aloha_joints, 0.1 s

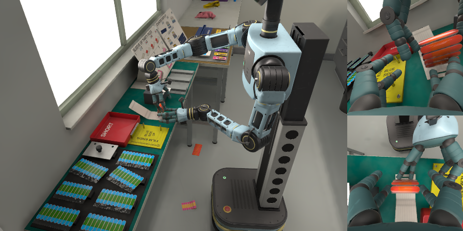R joints 72 9 -77 53 85 -100 -40, 505 -60 890, -33 4 -94, 12 99 0, 92, tips 18 -54 131, 19 54 131, -19 38 131, -19 -38 131. L joints 0 5 -48 92 -76 -48 150, 511 11 854, 99 -1 -16, -8 -91 -40, 103, tips 19 88 118, 19 -31 131, -19 -15 131, -19 65 132. Torso joints 712. Base. Camera 335 1083 1675, 9 -79 -60, -100 -8 -3
[-0.003, 0.088, -0.840, 1.613, -1.324, -0.833, 2.617, 0.93, 0.019, 0.088, 0.118, 0.019, -0.031, 0.131, -0.019, -0.015, 0.131, -0.019, 0.065, 0.132, 1.264, 0.161, -1.347, 0.924, 1.483, -1.742, -0.701, 0.82, 0.018, -0.054, 0.131, 0.019, 0.054, 0.131, -0.019, 0.038, 0.131, -0.019, -0.038, 0.131, 0.712, 0.000, 0.000, 0.000]

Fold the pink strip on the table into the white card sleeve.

[-0.001, 0.087, -0.840, 1.607, -1.326, -0.835, 2.613, 0.93, 0.019, 0.087, 0.119, 0.019, -0.031, 0.131, -0.019, -0.015, 0.131, -0.019, 0.065, 0.132, 1.251, 0.177, -1.364, 0.956, 1.496, -1.726, -0.685, 0.82, 0.018, -0.054, 0.131, 0.019, 0.054, 0.131, -0.019, 0.034, 0.131, -0.019, -0.034, 0.131, 0.712, 0.000, 0.000, 0.000]
